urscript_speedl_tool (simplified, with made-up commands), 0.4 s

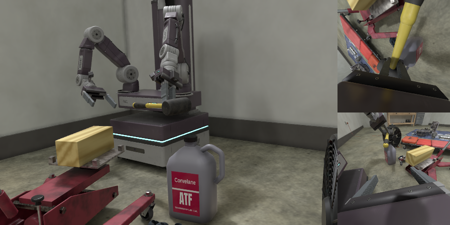R -326 200 1517, 54 41 -73, -73 -20 -65, 110. L -10 170 1181, -5 74 -67, 70 50 50, 22. Camera 560, -1 17 99, 100 5 0

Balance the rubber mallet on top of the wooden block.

right: speedl(in_tool([0.000, 0.000, 0.000, 0.00, 0.00, 0.00]), a=5)
right: rq_move(0)
left: speedl(in_tool([0.136, -0.180, 0.023, 0.26, 0.37, 0.49]), a=5)
left: rq_move(255)
